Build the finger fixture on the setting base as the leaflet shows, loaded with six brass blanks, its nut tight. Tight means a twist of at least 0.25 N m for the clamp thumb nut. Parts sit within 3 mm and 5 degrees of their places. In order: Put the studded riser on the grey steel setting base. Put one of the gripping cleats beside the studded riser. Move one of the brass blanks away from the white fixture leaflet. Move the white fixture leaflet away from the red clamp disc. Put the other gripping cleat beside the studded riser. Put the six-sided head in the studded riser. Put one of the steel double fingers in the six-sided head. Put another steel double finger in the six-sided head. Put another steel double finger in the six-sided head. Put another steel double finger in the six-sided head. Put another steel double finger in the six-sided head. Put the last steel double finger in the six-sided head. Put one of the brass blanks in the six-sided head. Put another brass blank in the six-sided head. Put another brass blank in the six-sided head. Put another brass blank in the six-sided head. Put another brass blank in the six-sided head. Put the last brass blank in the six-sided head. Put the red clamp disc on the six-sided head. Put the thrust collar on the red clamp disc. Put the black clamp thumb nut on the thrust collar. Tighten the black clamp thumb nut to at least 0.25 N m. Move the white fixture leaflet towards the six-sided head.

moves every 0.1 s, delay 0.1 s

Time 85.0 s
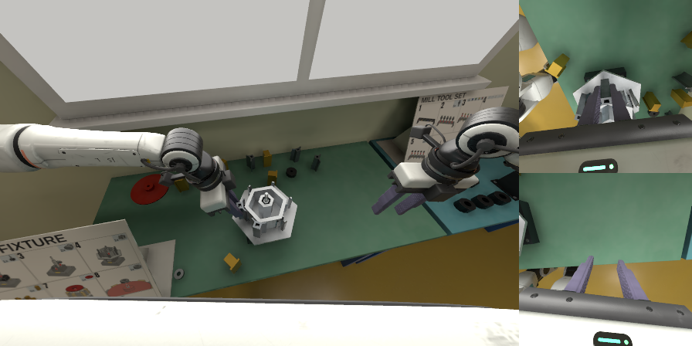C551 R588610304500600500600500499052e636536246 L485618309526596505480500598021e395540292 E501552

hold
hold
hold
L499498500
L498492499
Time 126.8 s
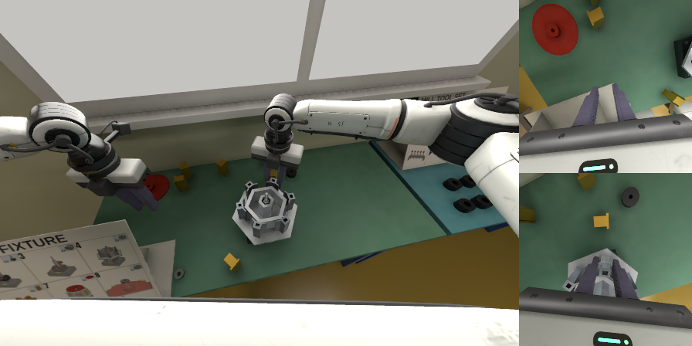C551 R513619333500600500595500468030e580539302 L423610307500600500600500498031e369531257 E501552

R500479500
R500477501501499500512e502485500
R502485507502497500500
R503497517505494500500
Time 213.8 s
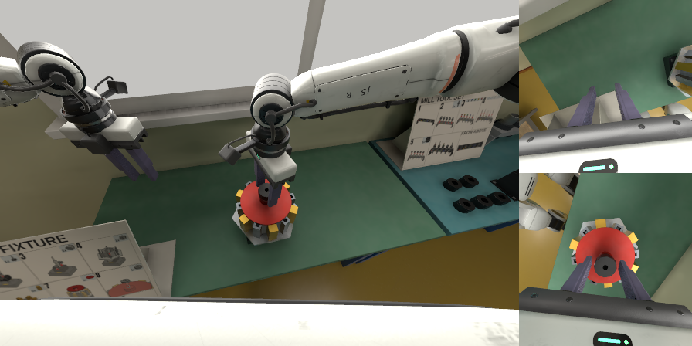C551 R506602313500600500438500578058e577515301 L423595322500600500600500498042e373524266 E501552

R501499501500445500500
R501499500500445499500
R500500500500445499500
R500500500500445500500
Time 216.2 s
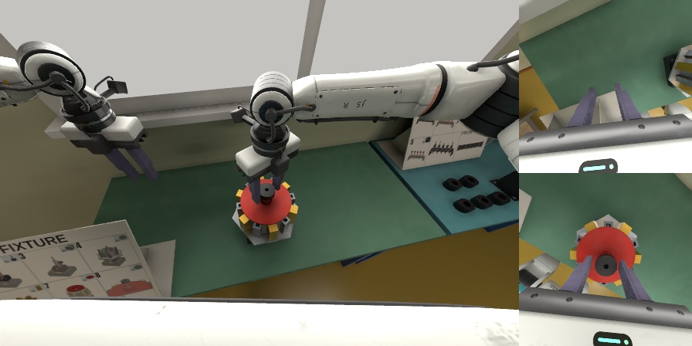C551 R506602313500600500576500565058e580527302 L423594322500600500600500498042e373524266 E501552

R500500500500500500460
R499500499500501500460
R499500499500500500490
R499500499500505500490
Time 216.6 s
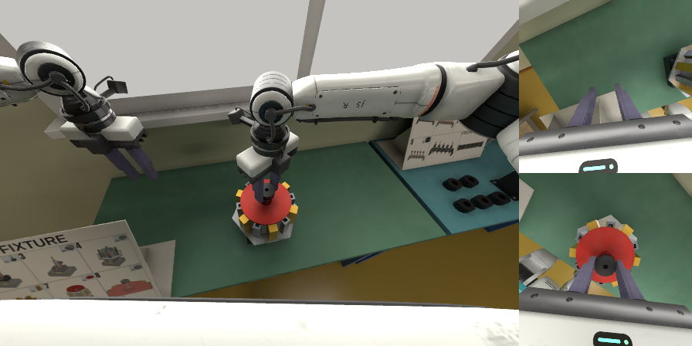C551 R506602313500600500575500567043e580527302 L423594322499600500600501498042e373524266 E501552

R499500499500526500490
R499500499500546500500
R499500499500554500500
R499500499500555500500
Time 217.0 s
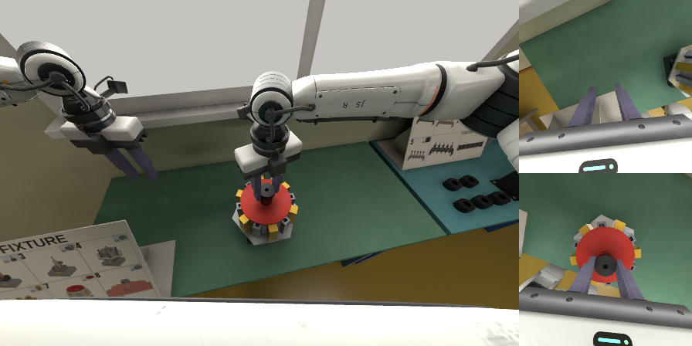C551 R506602313500600500597500526043e579526302 L423594322499600500600501498042e373524266 E501552

R499500499500555500500e498495500
R499500499500556500500
R499500499500556501500
R499500499500555501500
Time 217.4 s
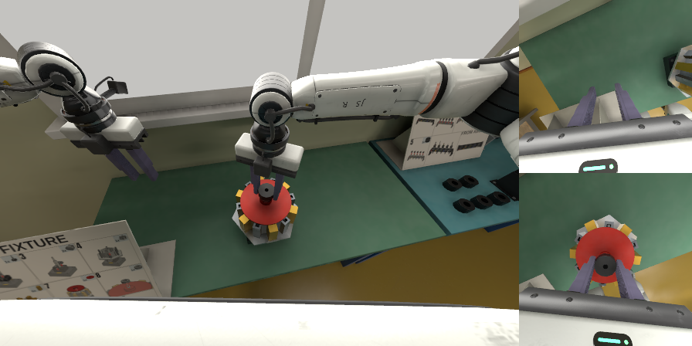C551 R506602313500600500584500445043e579525302 L423595322499600500600501498042e373524266 E501552

R499500499500555500500e500493499
R499500499500555500500 L500500500
R499500499501555500500
R499500499501555500500
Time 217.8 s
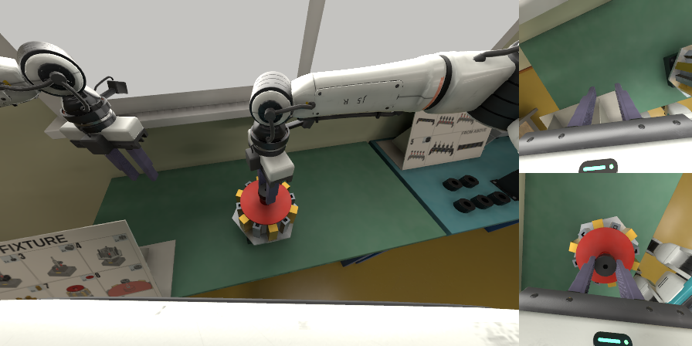C551 R506602313501600500515500401043e579522302 L423594322499600500600501498042e373524266 E501552

R499500499501555500500
R499500499501555500500
R499500500501555500500
R499500500501555500500e498492499
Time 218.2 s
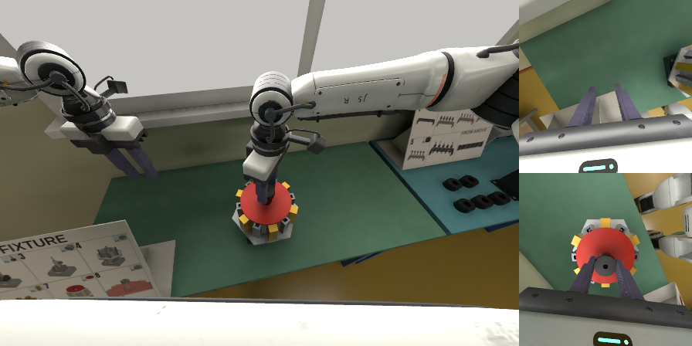C551 R506602313500600500437500423043e579521301 L423594322499600500600501498042e373524266 E501552

R499500500501555500500
R499500500501555500500
R499500500501555500500
R499500500501555500500
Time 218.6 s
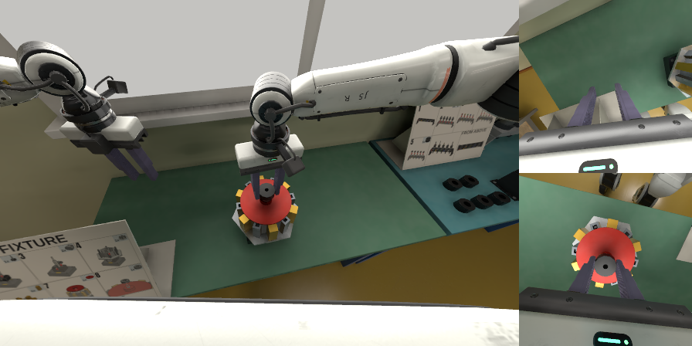C551 R506602313500600500400500495043e578518301 L423594322499600500600501498042e373524266 E501552

R499500500501555500500e497491499
R499500500500555500500
R499500500500555500500
R499500500500552500500
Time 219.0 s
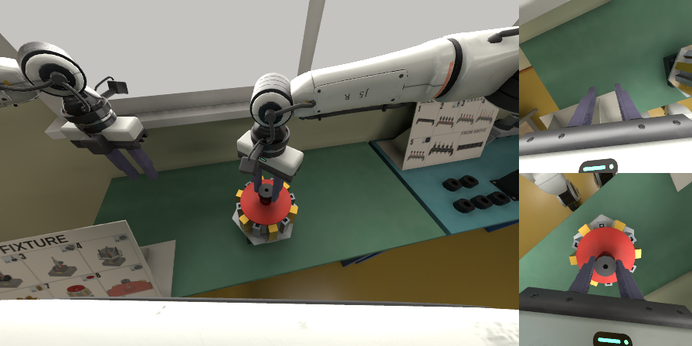C551 R506602313500600500430500571043e577516301 L423595322499600500600501498042e373524266 E501552

R499500500500542500500
R499500499500530500500
R499500499500515500500
R499500499500504500500
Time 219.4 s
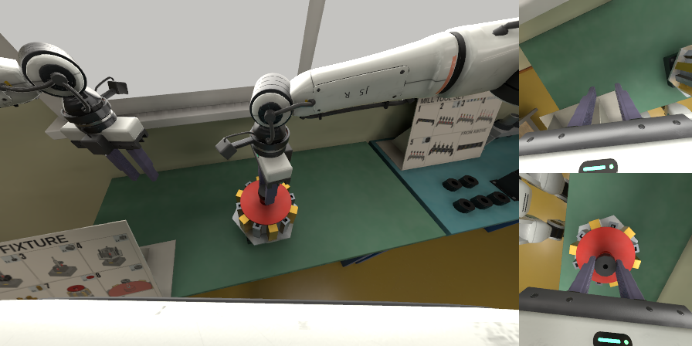C551 R506602313500600500478500598043e577514300 L423595322499600500600501498042e373524266 E501552

hold
R499500499500500500500
hold
R499500499500500500515
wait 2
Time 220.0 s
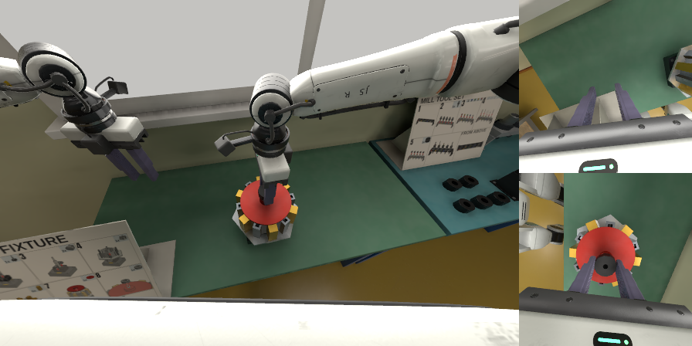C551 R506602313500600500480500598043e577514300 L423595322499600500600501498042e373524266 E501552

hold
hold
hold
R501500501500494500500
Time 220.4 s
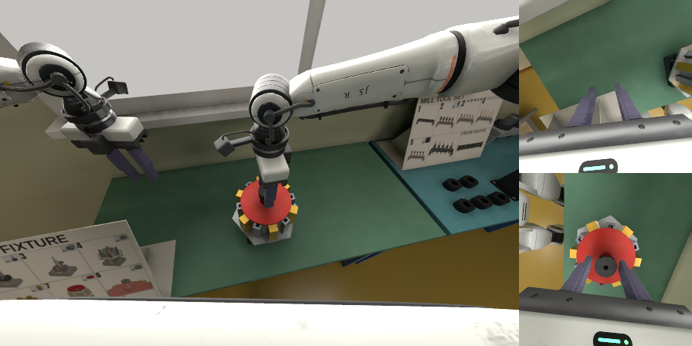C551 R506602313500600500480500598058e577514300 L423595322500600500600500498042e374524266 E501552

R501500501500474500500e500500500
R500500500500455500500
R500500500500447500500
R501500500500445500500
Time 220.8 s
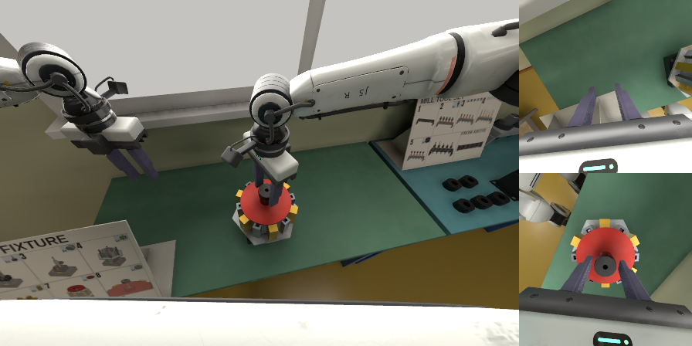C551 R506602313500600500430500571058e577516301 L423595322500600500600500498042e374524266 E501552

R500500501501445500500
R500500500501445500500
R500500500500445500500
R501500500500446500500
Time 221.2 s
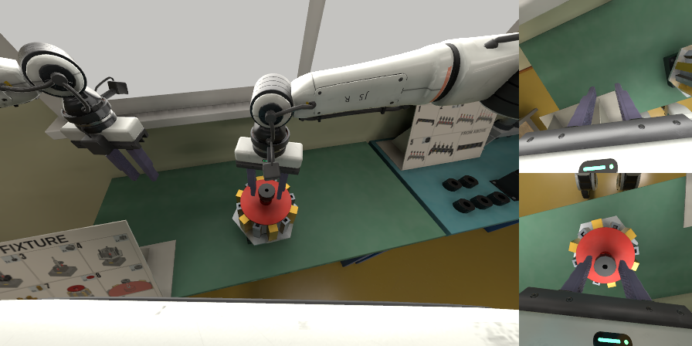C551 R506602313500600500400500495058e579519301 L423595322500600500600500498042e374524266 E501552

R501500500500446500500
R500500500500445500500
R499500500500445500500e500501500
R500500500500445499500
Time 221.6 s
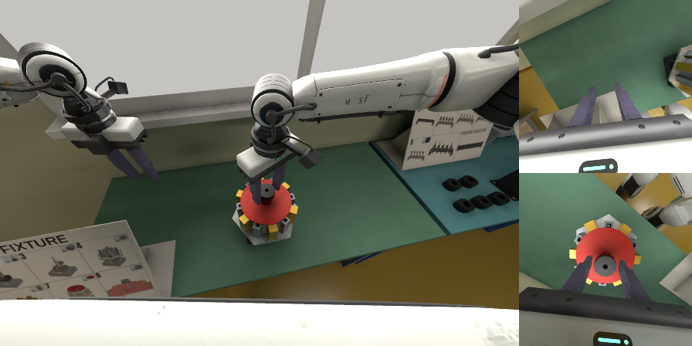C551 R506602313500600500437500423058e579521301 L423595322500600500600500498042e374524266 E501552

R500500500500445499500
R500500500500446500500
R500500500500446500500
R500500500500445500500
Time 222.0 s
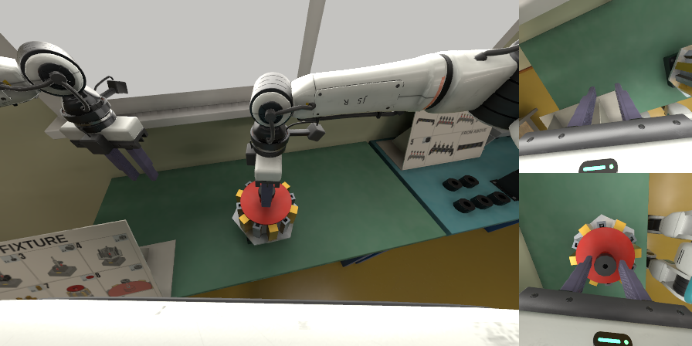C551 R506602313500600500515500401058e579523302 L423595322500600500600500498042e374524266 E501552

R500501500500445500500
R500501500500445500500
R500500500500445500500e500500500
R500500500500446500500
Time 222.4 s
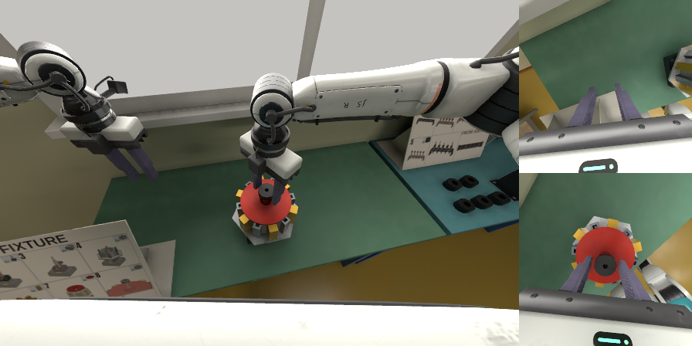C551 R506602313500600500584500445058e580525302 L423595322500600500600500498042e374524266 E501552

R500500500500446500500
R500500500500445499500
R500500500500445499500
R500500500500448500500
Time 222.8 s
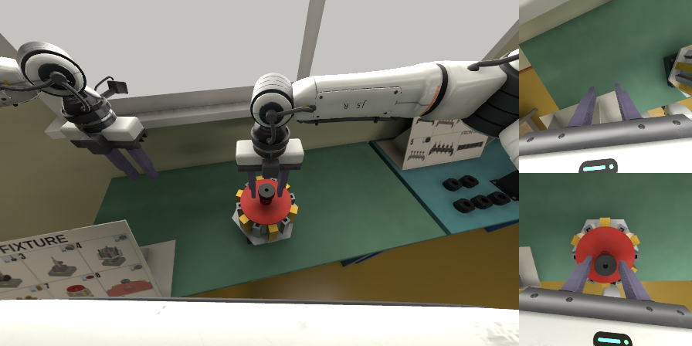C551 R506602313500600500597500525058e580527302 L423595322500600500600500498042e374524266 E501552

R500500500500458500500
R500500500500471500460
R500500500500485500460
R500500500500495500460
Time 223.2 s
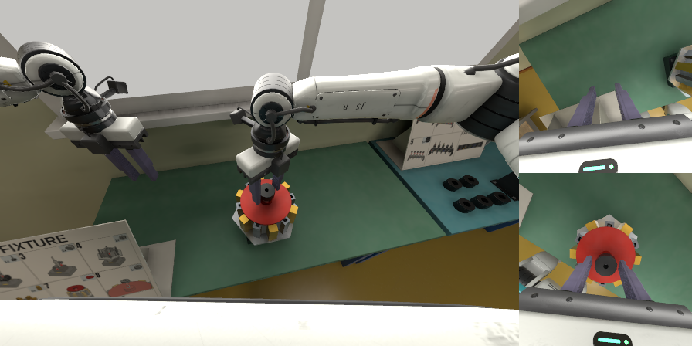C551 R506602313500600500575500566058e580528302 L423595322500600500600500498042e374524266 E501552

hold
R500500500500500500460
R500500500500501500490
R500500500500506500490
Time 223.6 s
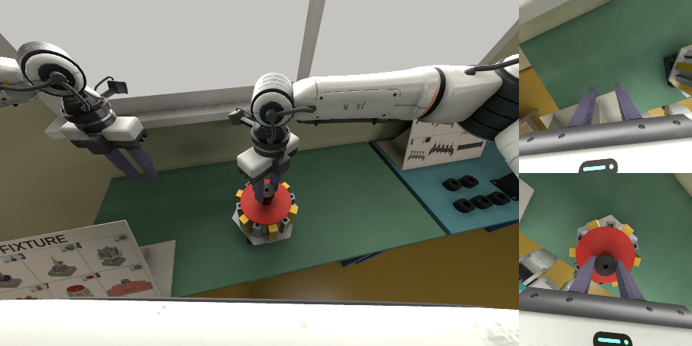C551 R506602313500600500575500566043e580528302 L423595322500600500600500498042e374524266 E501552

R500500500500525500490
R500500500500545500500e498495500
R500500500500554500500
R500500500500555500500
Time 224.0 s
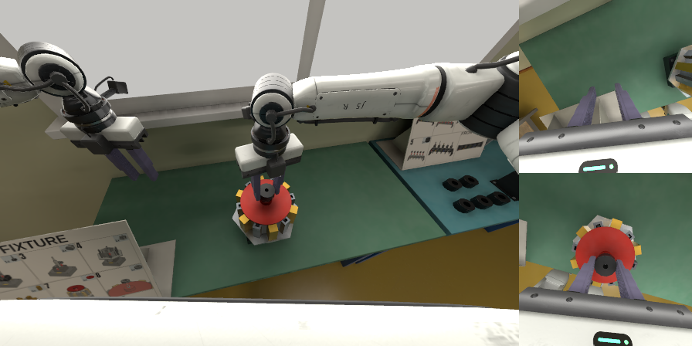C551 R506602313500600500599500515043e580526302 L423595322500600500600500498042e374524266 E501552

R500500500500555500500
R500500500500555500500
R500500500500555500500e500493499
R500500500500555500500
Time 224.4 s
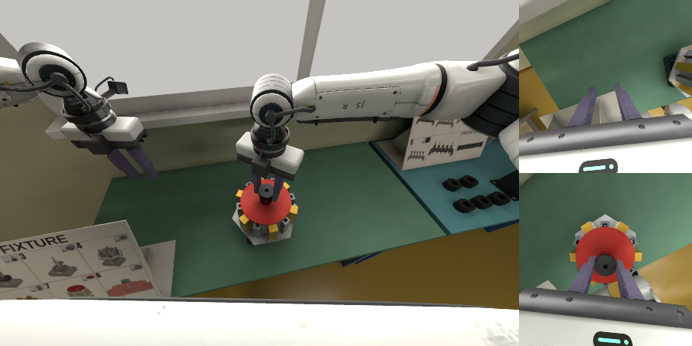C551 R506602313500600500577500436043e579525302 L423595322499600500600501498042e374524266 E501552

R500500500500555500500
R500500500500554500500
R500500500500554501500
R500500500500555501500
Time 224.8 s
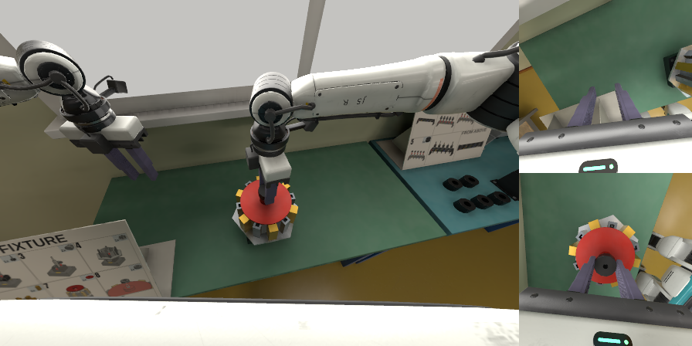C551 R506602313500600500505500400043e579523302 L423594322500600500600500498042e374524266 E501552

R500500500500555501500
R500500500500555501500e500493499
R500500500500555500500
R500500500501555500500
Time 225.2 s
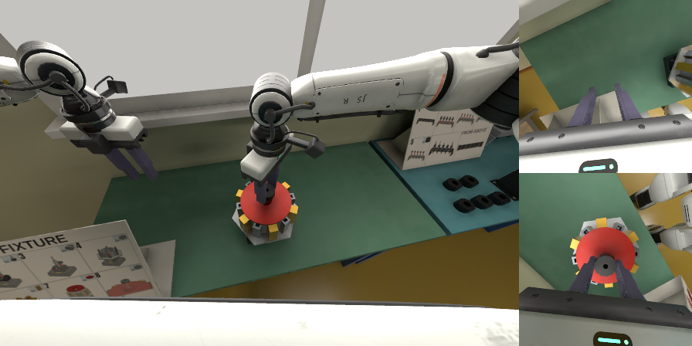C551 R506602313500600500429500430043e579521301 L423595322500600500600500498042e374524266 E501552

R500500500501555500500
R500500499501555500500
R500500499501555500500
R500500499501555500500e498492499
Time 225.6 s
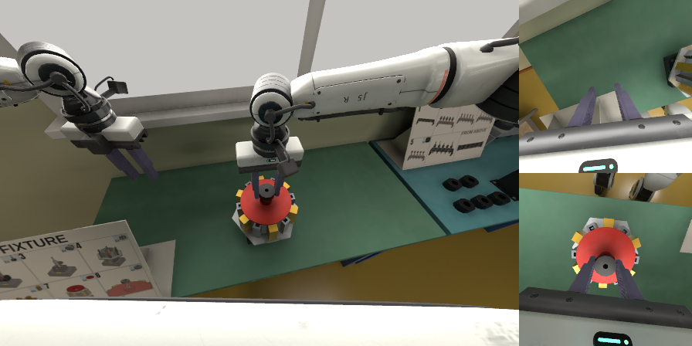C551 R506602313500600499400500506043e578519301 L423595322500600500600500498042e374524266 E501552

R500500500501554500500
R500500500501554500500
R500500500501555500500
R500500499501552500500e497490498
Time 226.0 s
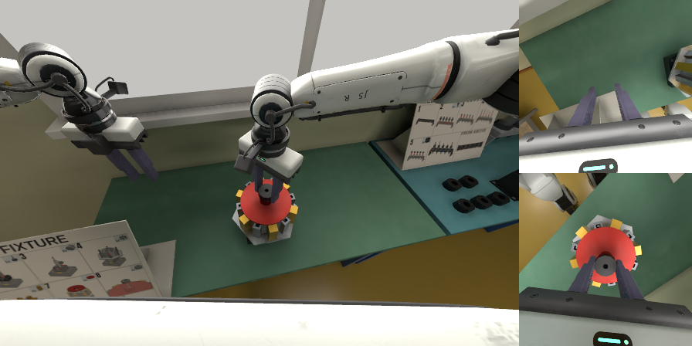C551 R506603313500600500438500578043e578517301 L423595322500600500600500498042e374524266 E501552

R500500499501542500500
R500500500500530500500
R500500500500515500500
hold
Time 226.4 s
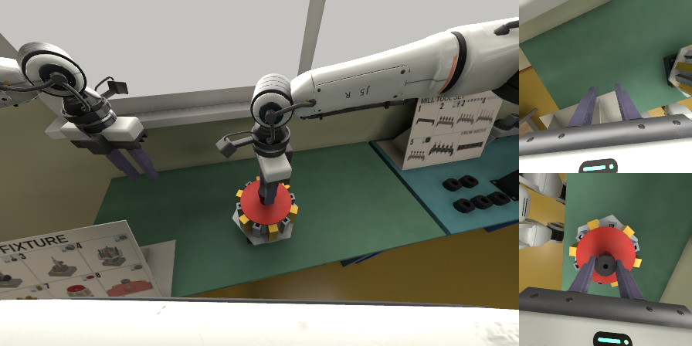C551 R506603313500600500479500598043e577514300 L423595322500600500600500498042e374524266 E501552

R500500500501501500500
hold
hold
R500500500500500500515
hold
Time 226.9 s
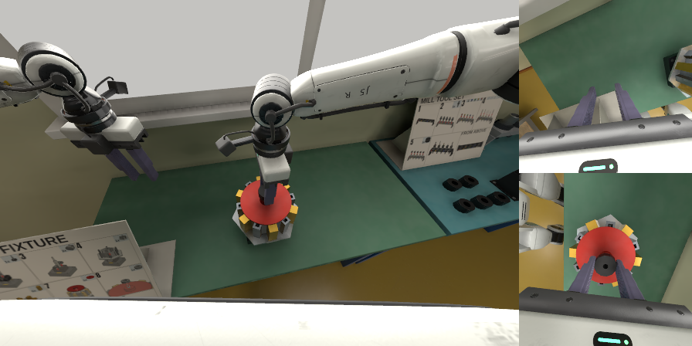C551 R506603313500600500480500598043e577514300 L423595322500600500600500498042e374524266 E501552

hold
hold
R500500500501494500500
R500500500501474500500
